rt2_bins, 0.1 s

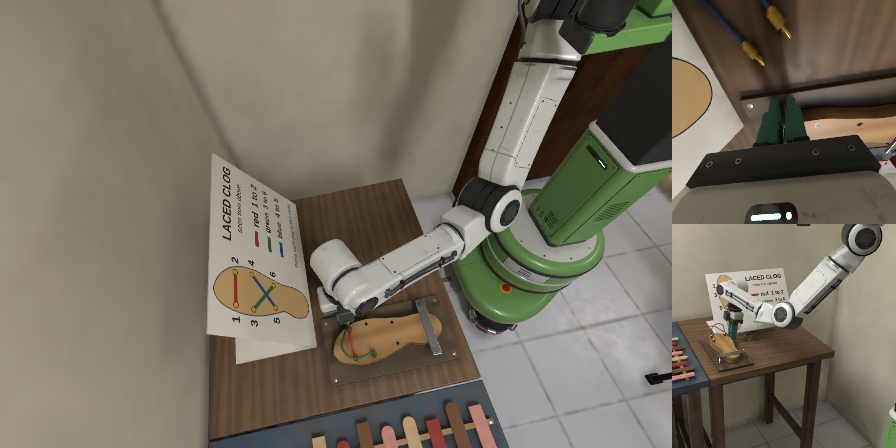R 771 302 36, -1 14 -99, -100 -6 0, 11. Base. Camera 772 520 790, -2 -53 -85, -98 16 -7

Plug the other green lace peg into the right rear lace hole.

0 128 129 141 128 128 128 234 128 128 128
